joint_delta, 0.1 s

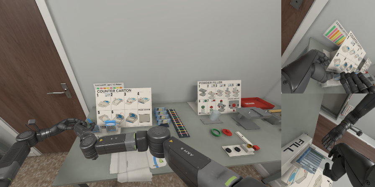R joints 63 -12 -93 70 -16 -54 2, 546 238 953, 97 -14 -20, 13 99 -8, 9, tips 17 30 107, 18 65 108, 6 43 73, -10 40 65, -22 39 58. L joints 39 39 -18 48 120 -70 -1, 566 317 931, -7 -98 -18, -99 5 14, 30, tips 15 -24 125, 21 -69 126, 4 -69 125, -12 -70 122, -27 -72 109. Torso joints 326. Base. Camera 91 -12 1439, 83 -15 -54, -18 -98 1

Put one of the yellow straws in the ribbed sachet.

R500503502539508466485508t500495500i499505500m500500501r500500501l500500501 L500500500500500500500499t500500500i500501500m500500500r500500500l500501500 B500500500
